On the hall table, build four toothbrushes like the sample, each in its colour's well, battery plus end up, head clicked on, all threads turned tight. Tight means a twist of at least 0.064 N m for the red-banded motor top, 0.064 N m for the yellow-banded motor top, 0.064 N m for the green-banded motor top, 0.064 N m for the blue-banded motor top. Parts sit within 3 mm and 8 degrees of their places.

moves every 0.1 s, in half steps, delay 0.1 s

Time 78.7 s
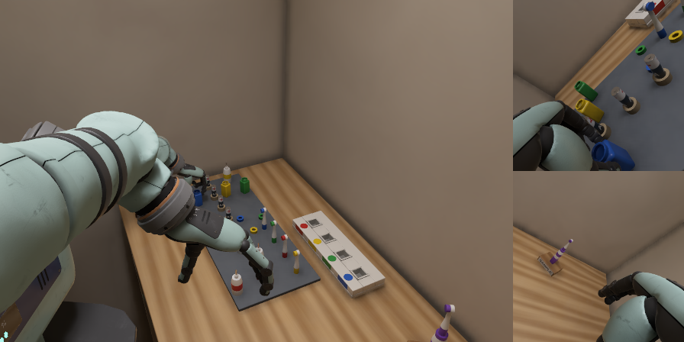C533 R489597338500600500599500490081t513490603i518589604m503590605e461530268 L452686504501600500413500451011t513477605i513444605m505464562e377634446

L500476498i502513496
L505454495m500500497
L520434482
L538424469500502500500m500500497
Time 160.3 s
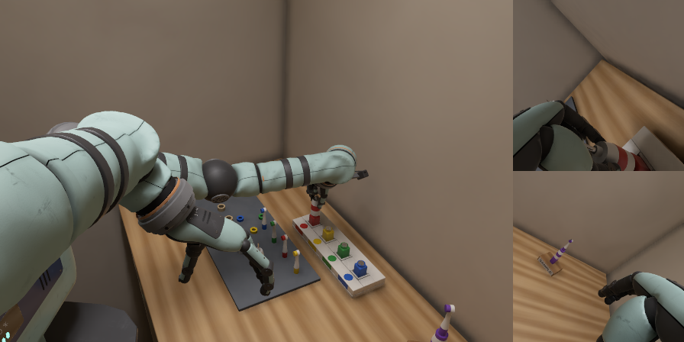C533 R489597338500600500599500490081t513490603i518589604m503590605e461530268 L538672475500600500543500410012t513478604i513445605m505462552e476625432

hold
hold
hold
hold
L498500500500540500500e460528531
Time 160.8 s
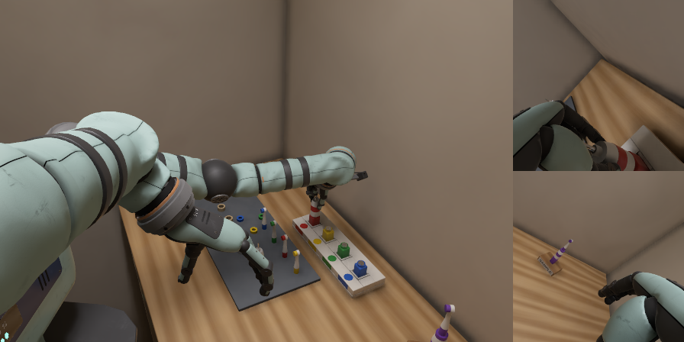C533 R489597337500600500599500490081t513490603i518589604m503590605e461530268 L538673475500600500543500410012t513478604i513445605m505462552e476625432

L498498500500582500500
L496498500500598500500
L496498500500600500500
L498498498500600500500
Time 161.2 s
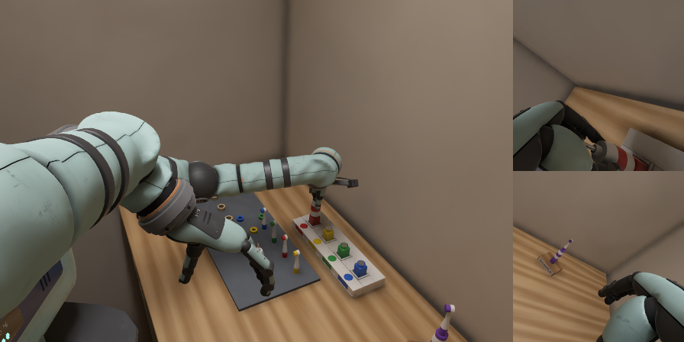C533 R489597338500600500599500490081t513490603i518589604m503590605e461530268 L539673475500600500487500401012t513478604i513445605m505462552e458632446

L500498496498600500500
L500498496498600500500e440466557
L498498498500600500500
L498496498500600498500
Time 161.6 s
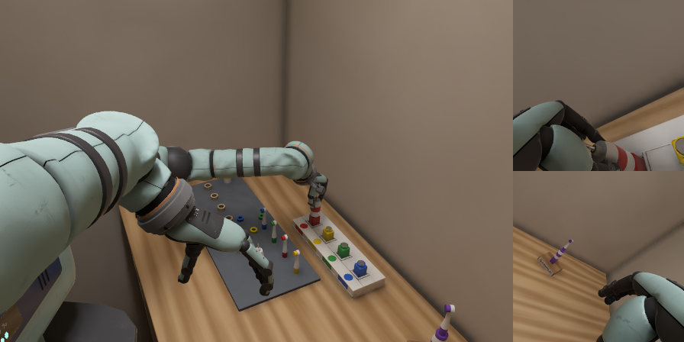C533 R489597337500600500599500490081t513490603i518589604m503590605e461530268 L539673475499600500423499436012t513478604i513445605m505462552e445625458

L498496498498600498500
L498498500498598500500
L498498500498598500500t501490497i501510497
L498498498500598500500t500497499i500503499
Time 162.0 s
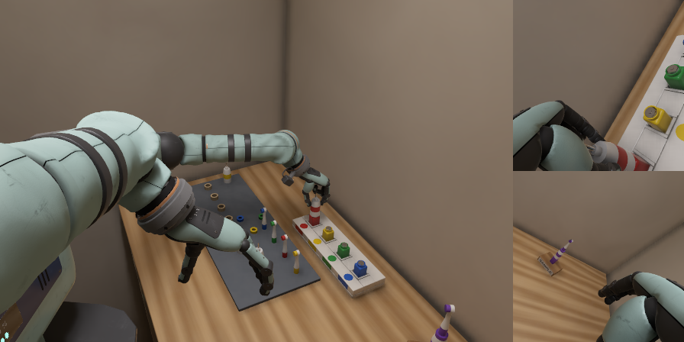C533 R489597338500600500599500490081t513490603i518589604m503590605e461530268 L538673475499600500400499506012t513478604i513445605m505462552e447622459

L498498498500592498500t499501500i500499500
L499496496498558498500t499501500
L499496496500514500500t499502500i500499500
L498496500502462500500t499502500i500498500
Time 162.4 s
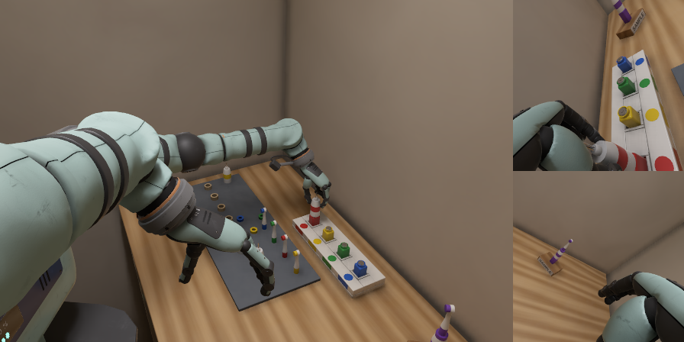C533 R489597337500600500599500490081t513490603i518589604m503590605e461530268 L539673474500600499417500555015t513480604i513443605m505462552e458620454

L496494501502422500500t499505500i500494500m500500502
L494494497500406500500t500504500m500501505e430508529
L497496496500402498500t500502500
L499496496500402498500m500500505
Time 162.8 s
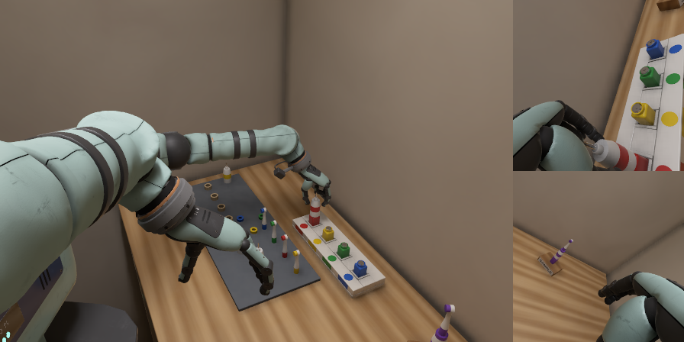C533 R488597338500600500599500490081t513490603i518589604m503590605e461530268 L538673475498600500400498501021t513484604i513438605m505463556e444621461

L500496496500402498500m500500505
L500496498500402498500
L498496502500400498500m500500503
L496496501500400498500
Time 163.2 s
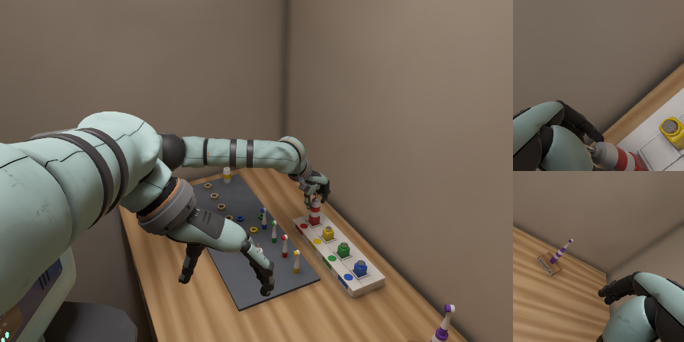C533 R489597337500600500599500490081t513490603i518589604m503590605e461530268 L539673475499600500426499433021t513484604i513437605m505463561e447625457

L496496500500400500500
L496496498500400502500
L496498498502400502500t500498500i500503500
L497498496502402502500t500495500i500505500
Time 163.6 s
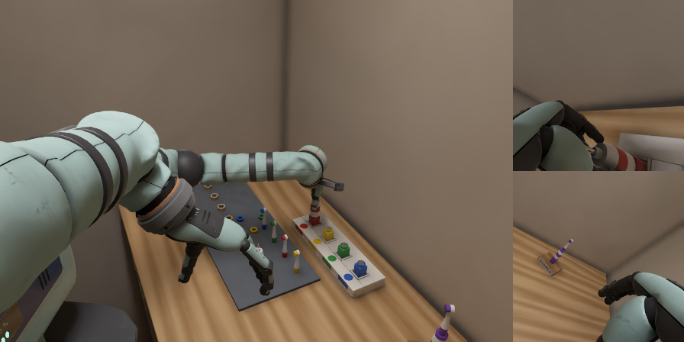C533 R489597338500600500599500490081t513490603i518589604m503590605e461530268 L538673475501600499492499400021t513484604i513437605m505463562e463629444

L497498496500408502500i500505500
L495498493500444502500t500496500i500505500
L495496493500488502500t500496500i500505500
L494496497500538502500t500501500i500505500
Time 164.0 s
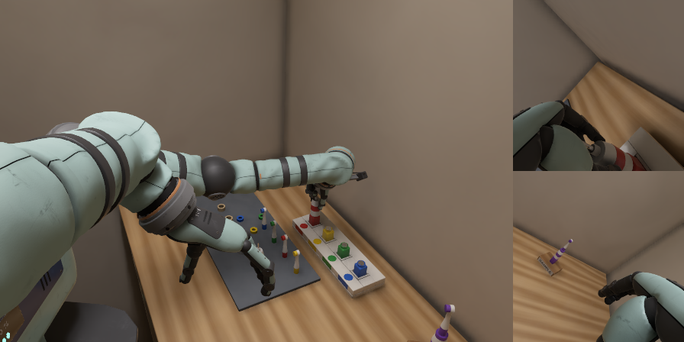C533 R489597337500600500599500490081t513490603i518589604m503590605e461530268 L539673475501600500542500409014t513480604i513443605m505463562e475624434

L496496500500578500500t500497499i500504499
L496496498500596500500t500491498i501508497m500500498
L496496498500598500500t501485496i502512496m500500497e416500574
L499496496500600502500
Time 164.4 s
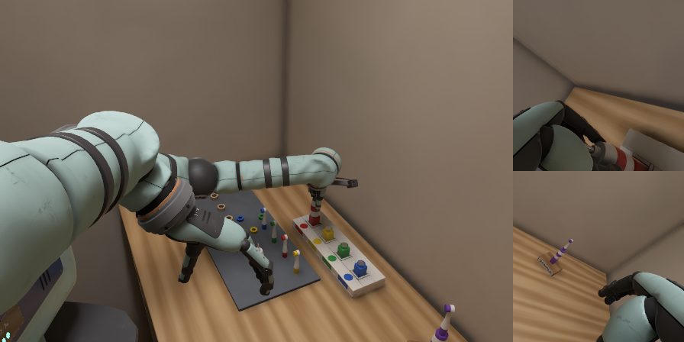C533 R489597338500600500599500490081t513490603i518589604m503590605e461530268 L539673475500600501487501401013t513479604i513445605m506463561e457629448

L499496496498600502500m500500497
L499496496498600500500t500487497i502512497
L498494498498600500500m500500497
L498494500498600500500t499487497
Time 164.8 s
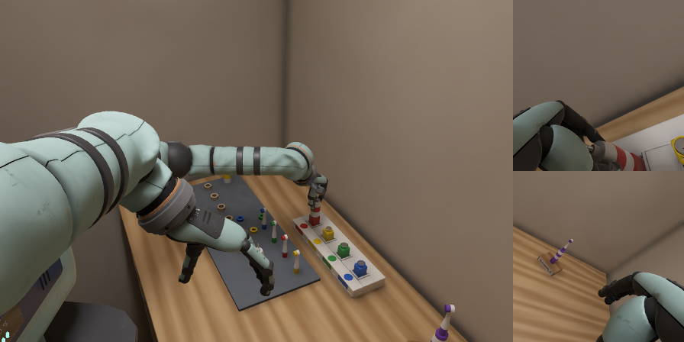C533 R489597337500600500599500490081t513490603i518589604m503590605e461530268 L539674474499600500423500437012t514478604i513445605m506463558e445623459

L498494500498598498500
L498494500498598498500m500500497
L498494502500598500500t499490498i501509498m500500498
L500494502500598500500t500497499i501503499m500500499
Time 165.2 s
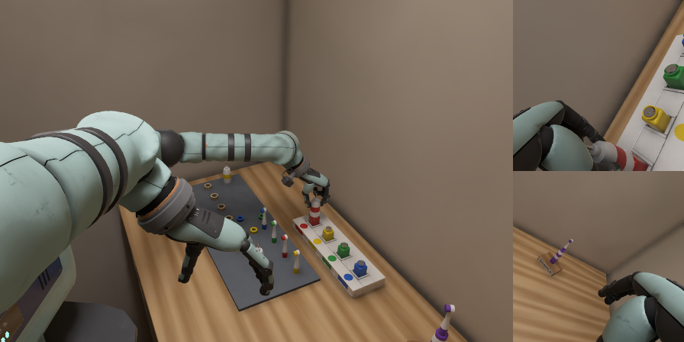C533 R489597338500600500599500490081t513490603i518589604m503590605e461530268 L538674475499600500400499506012t514478604i513445605m506463556e447621460

L500494498498592498500t500501500i500499500m500500501
L499494494498558498500i500499500
L497494496500520500500t499502500i500498500m500500501
Lt499502500i500498500
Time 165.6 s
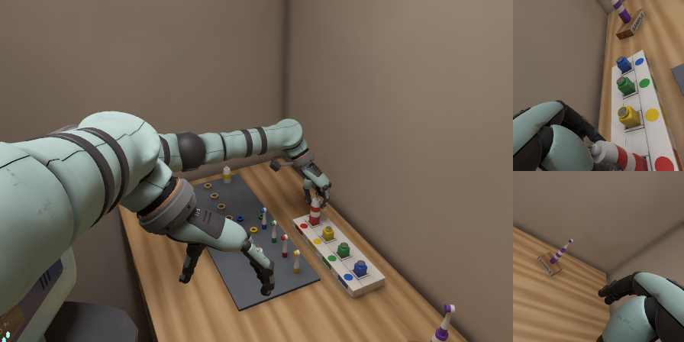C533 R489597338500600500599500490081t513490603i518589604m503590605e461530268 L539673474500600500417500556015t514480604i513443605m506463556e459619454

Lt499505500i500495500m500500501
L496496498t499504500m500501503
Lt499502500m500501504
L498496498502478500500m500500504
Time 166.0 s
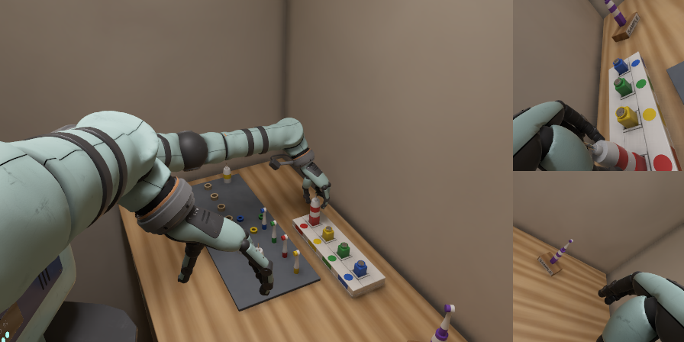C533 R489597338500600500599500490081t513490603i518589604m503590605e461530268 L539673475500600500417500556021t513484604i513439605m506463558e459619454

L498496500502438500500i500499500
L496496500500412498500m500500502
L496494498500404498500
L497496496498402498500
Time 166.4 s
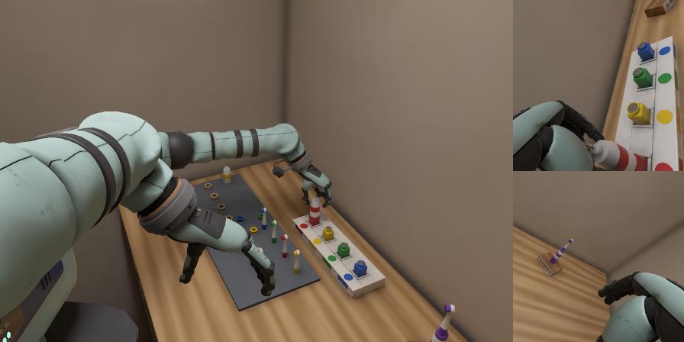C533 R489597338500600500599500490081t513490603i518589604m503590605e461530268 L539674475499600501401499510021t513484604i513437605m506463562e445619461

L499496496498402498500e492506501
L500496498500402498500
L500496500500400498500
L498496500500400498500
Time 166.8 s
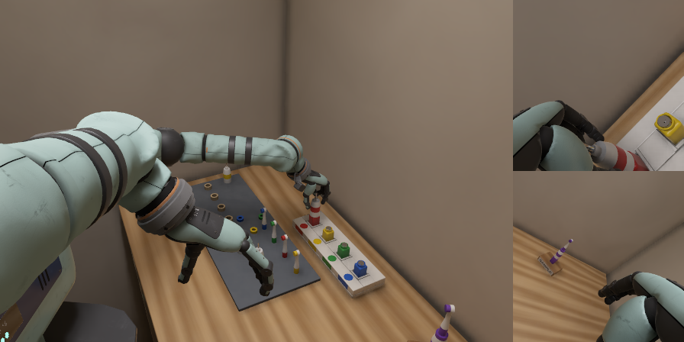C533 R489597337500600500599500490081t513490603i518589604m503590605e461530268 L539673475500600500419499441021t513484604i513437605m506464562e446622459

L496496501502400500500
L496496501502400502500
L496496498500400502500
L497496496500400502500t500495500i500505500
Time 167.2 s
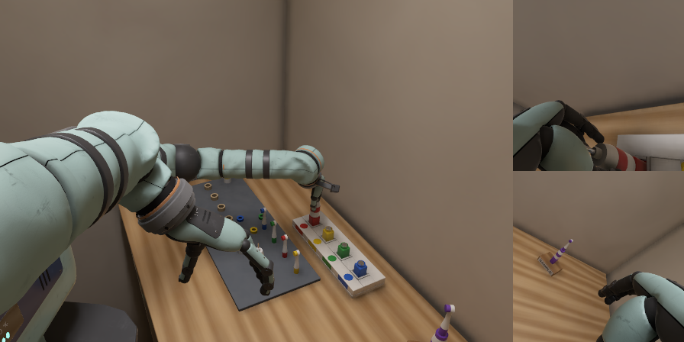C533 R489597338500600500599500490081t513490603i518589604m503590605e461530268 L539673475501600500482500402021t513484604i513437605m506464562e460628447

L497498496500400502500
L495498495502424502500t500495500i500505500
L493498493502464502500t500496500i500505500
L495496495500512502500t500496500i500505500
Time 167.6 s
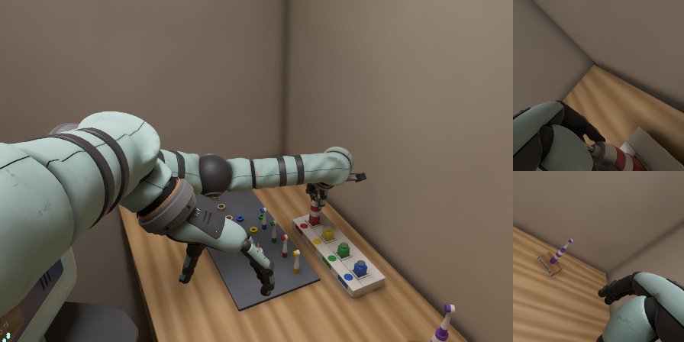C533 R489597337500600500599500490081t513490603i518589604m503590605e461530268 L539673475501600500542500409014t513480604i513442606m506464562e475623435

L496496498500560502500t500499500i500502500e442526547
L496496500500590500500t500494498i501507498m500500499
L494498497498598500500t501488497i502512496m500500497
L497496496498600500500t501486496i502513496
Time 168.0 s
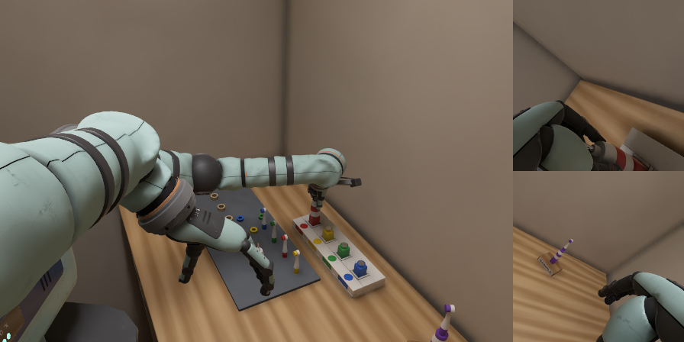C533 R489597338500600500599500490081t513490603i518589604m503590605e461530268 L539673475500600501496501400013t513479604i513445605m506464562e460628448

L499496496500600502500t500485496m500500497
L500496496500600500500m500500497
L500494498498600500500
L498494500498600500500m500500497
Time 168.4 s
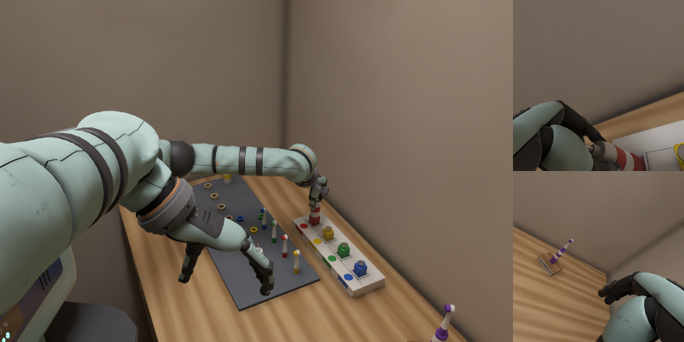C533 R489597337500600500599500490081t513490603i518589604m503590605e461530268 L539674474499600500429500430012t514479604i513445605m506463558e446622459

L498494500498598500500
L498494500500598498500
L498494502500598498500i501513496m500500497
L498494502498598500500t500493498i501506498m500500499
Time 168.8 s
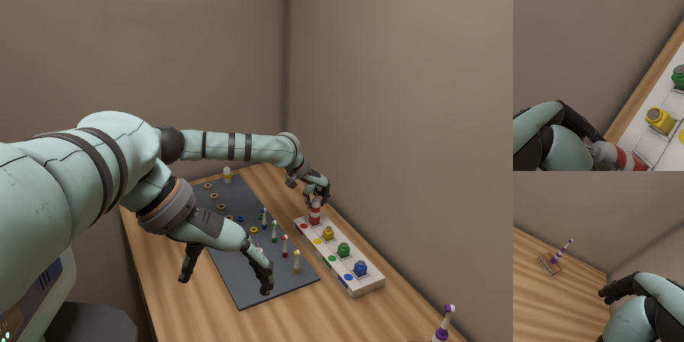C533 R489597338500600500599500490081t513490603i518589604m503590605e461530268 L538674475499600501400499496012t514478604i513445605m506463556e445619461

L500494500498598500500t499500500i501500500m500500501
L500494496498576498500t499501500i501499500
L499494494500538498500t499502500i500499500
L496494498502488500500t499502500i500498500
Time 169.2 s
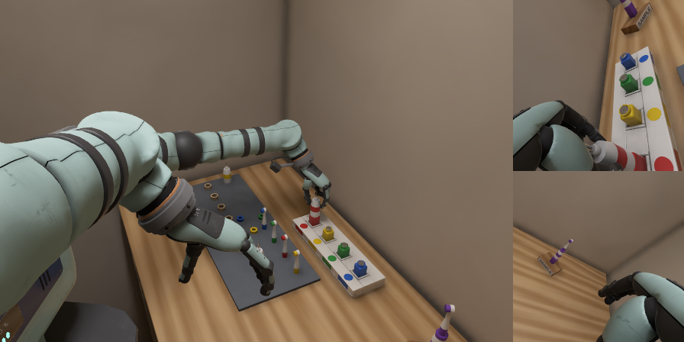C533 R489597338500600500599500490081t513490603i518589604m503590605e461530268 L539674475500600500416500555014t514480604i514443605m506463557e458618454

L496494501502438502500t499502500i500497500
L494494499500410500500t499504500i499495500m500500502
L497496496500404498500t499502500m500500504
L499496494500402498500m500500504
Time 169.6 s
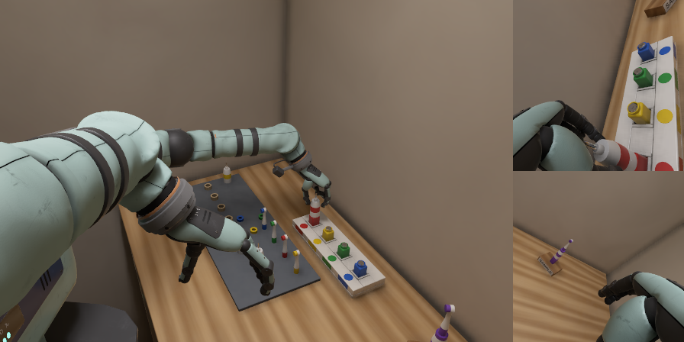C533 R489597338500600500599500490081t513490603i518589604m503590605e461530268 L538674475498600501401498510019t513483604i513439605m506463558e445618462

L500496496498402498500m500500503
L500496498498402498500
L498496500500400498500m500500501e528532473
L498496502502400498500
